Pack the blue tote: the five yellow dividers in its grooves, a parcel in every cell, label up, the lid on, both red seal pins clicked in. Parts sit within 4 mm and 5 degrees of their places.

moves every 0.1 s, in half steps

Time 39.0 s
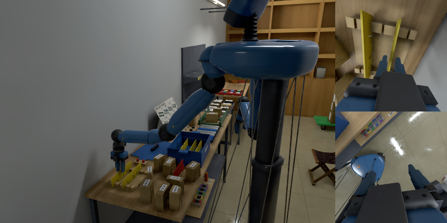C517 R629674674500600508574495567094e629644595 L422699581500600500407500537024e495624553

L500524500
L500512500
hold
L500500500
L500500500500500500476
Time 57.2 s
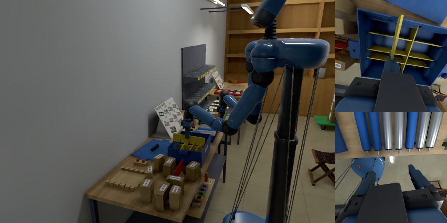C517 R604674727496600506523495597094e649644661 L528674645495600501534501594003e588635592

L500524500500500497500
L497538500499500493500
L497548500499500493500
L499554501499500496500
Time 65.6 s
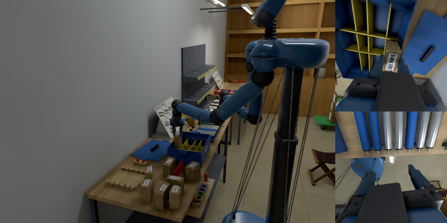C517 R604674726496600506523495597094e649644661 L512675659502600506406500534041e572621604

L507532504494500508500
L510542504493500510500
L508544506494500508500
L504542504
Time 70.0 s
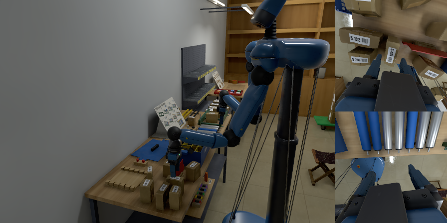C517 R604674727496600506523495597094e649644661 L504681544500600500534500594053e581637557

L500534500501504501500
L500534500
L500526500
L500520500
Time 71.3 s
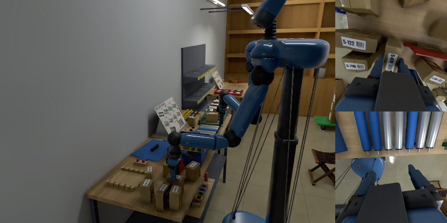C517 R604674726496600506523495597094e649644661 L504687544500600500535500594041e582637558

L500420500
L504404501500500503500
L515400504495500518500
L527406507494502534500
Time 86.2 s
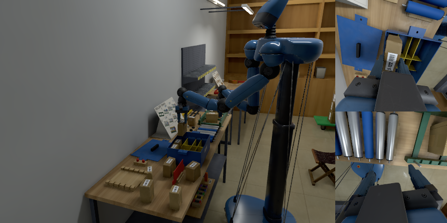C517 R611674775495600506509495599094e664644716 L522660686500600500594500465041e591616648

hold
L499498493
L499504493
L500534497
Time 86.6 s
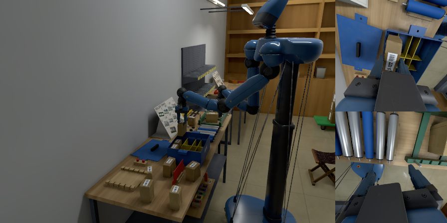C517 R610674775495600506509495599094e664644716 L522660685500600500594500465041e591617648

L499564501
L499566501
L500556500
L506548497501500504500
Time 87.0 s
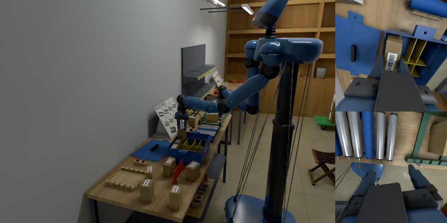C517 R610674775495600506509495599094e664644716 L521674685500600500594500465041e591618647

L507544496503500509500
L507544496503500509500
L506544497503500506500
L501542499
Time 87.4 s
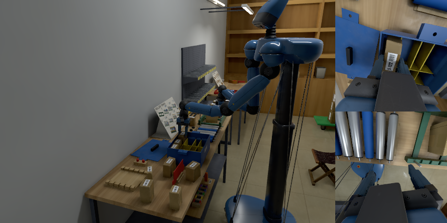C517 R610674775495600506509495599094e664644716 L523683685495600501594505465041e596622645

L497538500500500500510
L497522500500500500503
L500504500
hold
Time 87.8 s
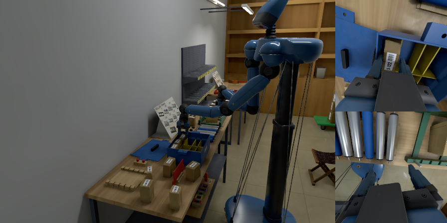C517 R610674775495600506509495599094e664644716 L523690685495600502594505465051e595622645

hold
hold
L501498499
L503482500
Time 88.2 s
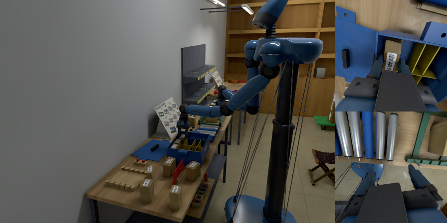C517 R610674775495600506509495599094e664644716 L522690685495600502594506465044e595622645

L503464500
L504456499
L504458493500500500529
L503474469499502499500
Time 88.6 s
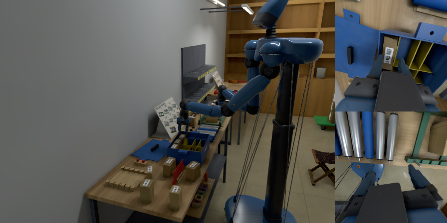C517 R611674775495600506509495599094e664644716 L523681684494600502594506465044e596623644

L504492441499504499500
L506500417500506497500
L507500401500506497500
L510500395499506499500
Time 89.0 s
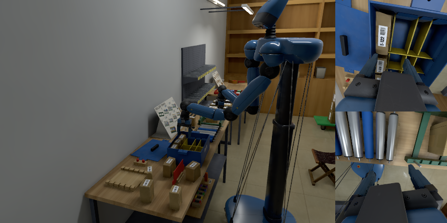C517 R610674775495600506509495599094e664644716 L524680667496600502592504462073e600629636

L510500395499508499500
L510500398499508499500
L509500400499508499500
L507500398499506499500
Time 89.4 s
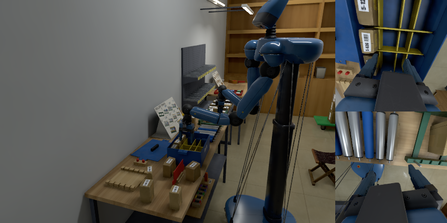C517 R611674775495600506509495599094e664644716 L527680644497600502590504456073e606633625

L509500397499506499500
L507500395499508499500
L509500397499508499500
L509500397499506499500
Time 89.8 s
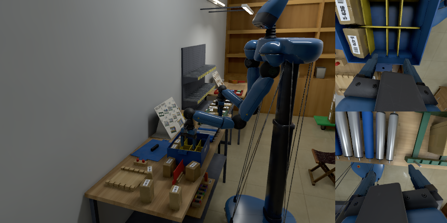C517 R610674775495600506509495599094e664644716 L529680620498600501587502451073e608635617

L509498397499506499500
L509498397499508499500
L507500398496508499500
L507500401496506499500
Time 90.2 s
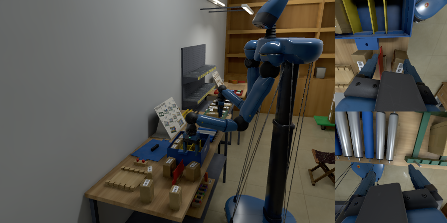C517 R610674775495600506509495599094e664644716 L530680600499600501585501447073e609635610

L509500408499506499500
L507512435
L503522463500504500500
L502514484
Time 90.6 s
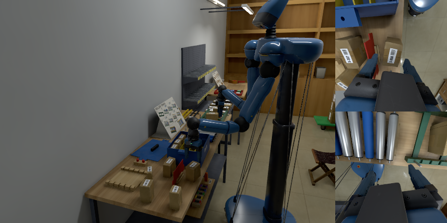C517 R610674775495600506509495599094e664644716 L532683582500600501582500443073e608634604

hold
L499500501497500500500
hold
hold
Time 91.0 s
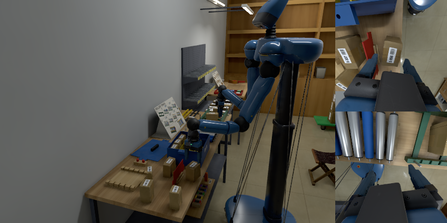C517 R610674775495600506509495599094e664644716 L532683582500600499582500443073e608634604

L503518500500498500500
L504534499500496500500
L503534500
L500524500
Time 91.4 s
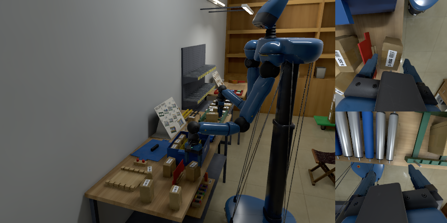C517 R610674775495600506509495599094e664644716 L532689582500600499583499444073e609635604

L500520500
L500518500
L500510500
hold
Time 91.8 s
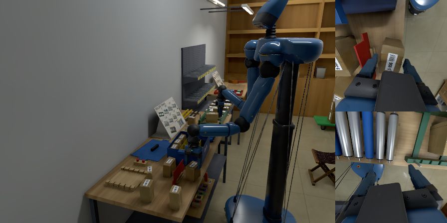C517 R610674775495600506509495599094e664644716 L532692582500600499583500444073e609635604

hold
L500500500500500500483
hold
L500498500
hold
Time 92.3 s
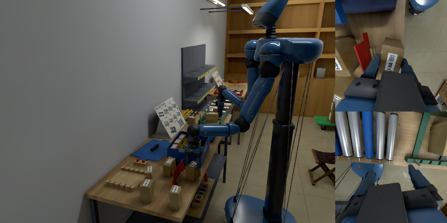C517 R610674775495600506509495599094e664644716 L532692582500600499583499444059e609635604

hold
hold
L500484500
L500460500
L500432500
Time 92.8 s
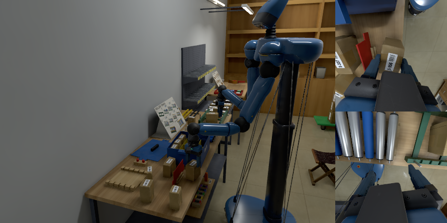C517 R610674775495600506509495599094e664644716 L532689582500600499583500444059e609635604

L500406500
L506394503498500507500
L517396506495500521500
L518414519494498525500
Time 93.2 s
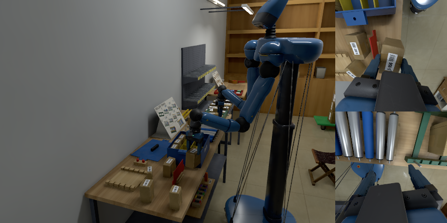C517 R610674775495600506509495599094e664644716 L534667582492600498583505444059e610636605

L511440537497496523500
L498466561500492514500
L482488585503490506500
L473498599507488502500
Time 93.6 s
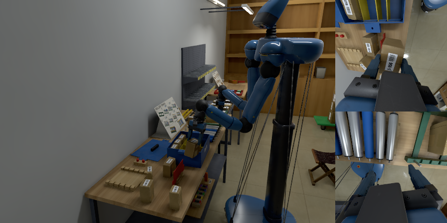C517 R611674775495600506509495599094e664644716 L533658595481598496585514449059e614638610

L472500600509488497500
L473500599507488496500
L473498599507488496500
L473496599507488496500
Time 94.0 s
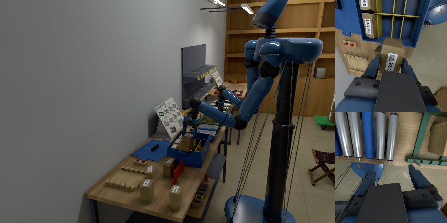C517 R610674775495600506509495599094e664644716 L527659618484599499590515458059e608635617

L472496594506488494500
L475502575504490490500
L481510546502494487500
L488510522500498492500
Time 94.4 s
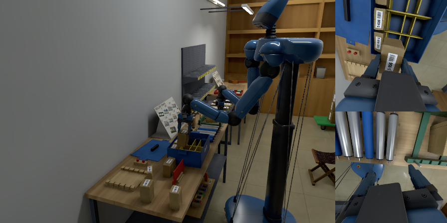C517 R610674775495600506509495599094e664644716 L521659634491600501593509465059e600631623

L496504507500500497500
L501498499
hold
hold
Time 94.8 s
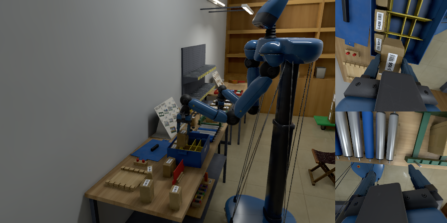C517 R610674775495600506509495599094e664644716 L521660635492600501594508466059e599630623

hold
L497524500501500499500
L496548499
L499556499503498500500
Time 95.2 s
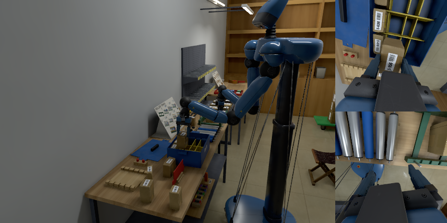C517 R610674775495600506509495599094e664644716 L520664635493600501594507466059e600630623

L501552499
L503542497
L501530499500500503500
L503516500
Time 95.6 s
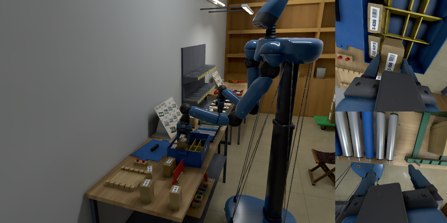C517 R610674775495600506509495599094e664644716 L520676634492600503594508466059e603632622

L504508499
L500518500500500497500
L499532501499500496500
L497540503499500496500
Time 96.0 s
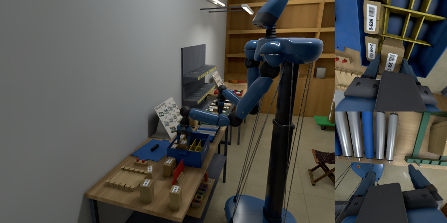C517 R610674775495600506509495599094e664644716 L520680635494600502594507466059e603632622

L496544504499500496500
L497542503
L499536501499500499503
L500520500
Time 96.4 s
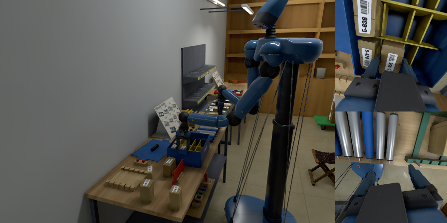C517 R610674775495600506509495599094e664644716 L520690635496600501594504466059e601631623

hold
hold
L501500499
hold
R497500503500500500460 L500496500
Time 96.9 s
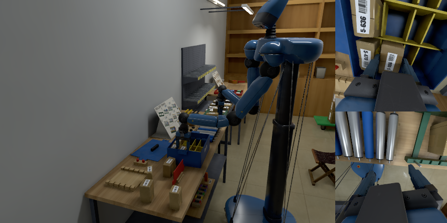C517 R610674775495600506509495599094e664644716 L520691635496600501594504466062e601631623

R480500511501504501460 L503480500
R460498522501510501460 L503462500
R440500536500514500500 L503454500
R424500545499516501500 L503454497
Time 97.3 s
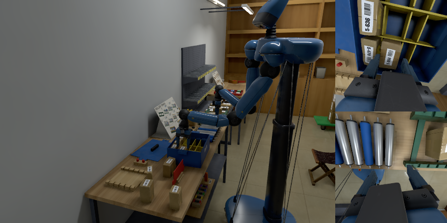C517 R602674779495600507515494599078e658645723 L520684635496600501594504466062e601631623

R417500547497516500468 L517472480
R416500548497518497500 L536492460
R417498547497518497500 L552500441
R419496545496518499500 L562500429500500497500
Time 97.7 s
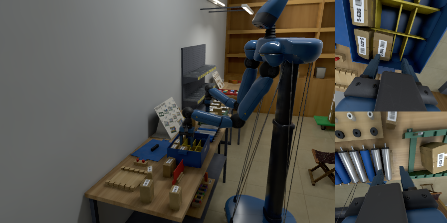C517 R583674790498600505529496596046e641642738 L527680627496600501594504466062e608635619

R419496545496518499500 L566500425
R417498547497518500500 L565500426
R416500548497518500500 L563500427499500499500
R419502545499518499500 L563500427497500497500
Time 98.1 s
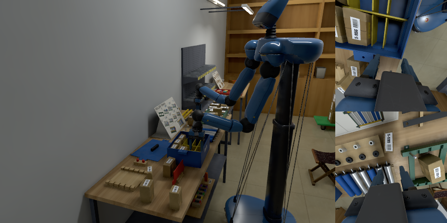C517 R564674801500600501542499591046e625634750 L542680610497600501594503466062e621640614

R430514540500518500500 L565502426
R444528532499518501500 L565500426
R466538519499514501500 L565500426500500497500
R486540508499510501500 L566500427
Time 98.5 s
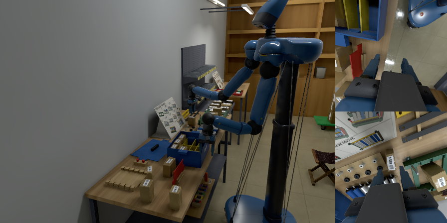C517 R551680808501600500553500585046e614626758 L556680594498600501594502466062e632643612

R497526503 L565500429499500499500
R501510501 L559500434497500497500
L545500448
L529500467
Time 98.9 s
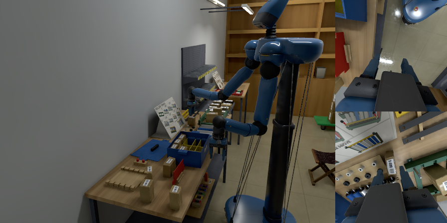C517 R551683808500600500555500583046e614625758 L569680580500600500594501466062e639644612

L513500485
hold
hold
hold
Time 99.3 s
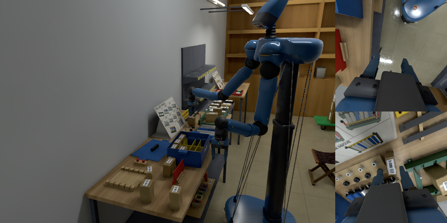C517 R551683808500600500555500583046e614625758 L571680578500600500594500466062e640644612

hold
R499516499
R499532499
R500532500500502500500
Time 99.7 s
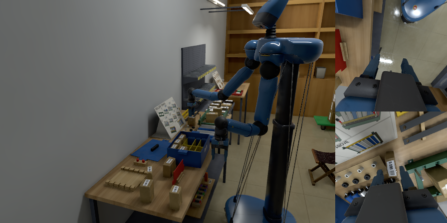C517 R551687808500600500555500583046e613625758 L571680578500600500594500466062e640644612

R500524500
R500520500
R500518500
hold
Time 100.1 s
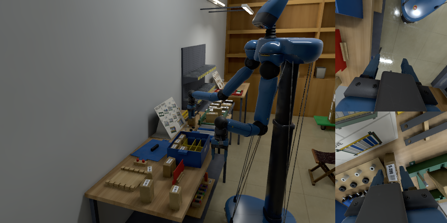C517 R551692808500600500556500583046e613625759 L571680578500600500594500466062e640644612

hold
R500500500500500500483
hold
hold
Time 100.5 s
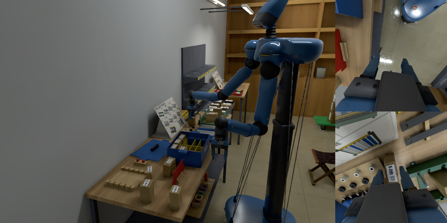C517 R551693808500600500556500583046e613625759 L571680578500600500594500466062e640644612

hold
hold
hold
R500494500
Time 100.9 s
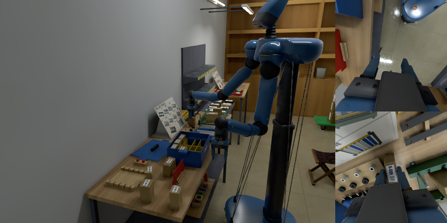C517 R551693808500600500556500583033e613625759 L571680578500600500594500466062e640644612

R500470500
R500442500
R500416500
R501398499
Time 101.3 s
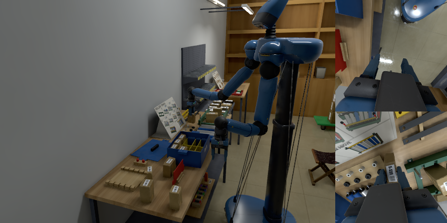C517 R551681808500600500556500583033e613625758 L571680578500600500594500466062e640644612

R500392492
R500402480501498501500
R502430459507488507500
R507462441510480513500
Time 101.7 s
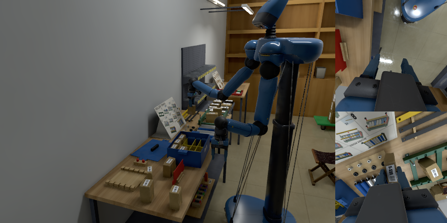C517 R551661803497600502553500585033e614626756 L571680578500600500594500466062e640644612

R507484435510478513500
R502494439507480507500
R501500443506482506500 L501498499
R501502441504480507500
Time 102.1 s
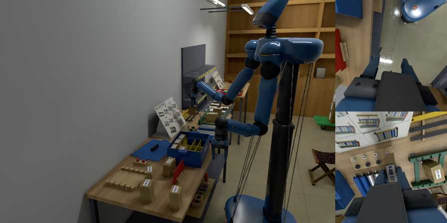C517 R552658790489599508539497592033e620633747 L571680578500600500594500466062e640644612

R500502422504474507500
R499500401506468506500
R497500391504464504500
R497500391504462504500
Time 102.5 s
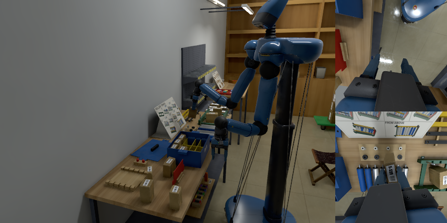C517 R552659769482598508516495599033e627638736 L571680578500600500594500466062e640644612

R496500392503464503500
R495500394501464501500
R495500397501464501500
R495500397501464501500
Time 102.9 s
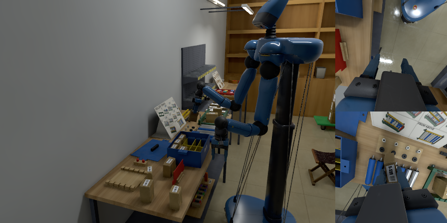C517 R551659745478598505488492599033e632641729 L571680578500600500594500466062e640644612

R493500395500464500500
R490500395500464500500
R490498395500464500500
R490498395501462499500
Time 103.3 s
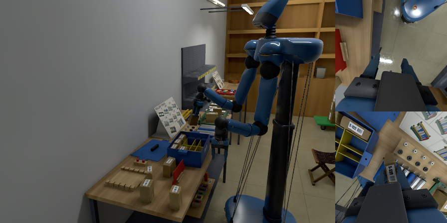C517 R549659721478597500461491592033e632641723 L571680578500600500594500466062e640644612

R489500397501464499500
R488500395501464499500
R488498395501464496500
R489498394503464494500
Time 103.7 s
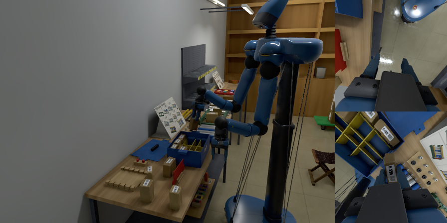C517 R547659698481598496437491577033e627639716 L571680578500600500594500466062e640644612

R486496394503464494500
R485496395503464494500
R487498415503472494500
R490498435503480494500
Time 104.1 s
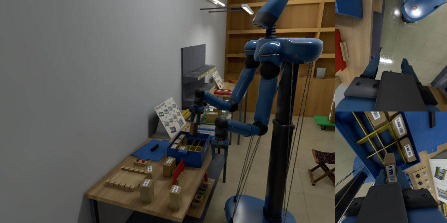C517 R544659676487599495419492558033e619634707 L571680578500600500594500466062e640644612

R491498445503482494500
R491496448503482494500
R489496449503482492500
R489498449506484489500
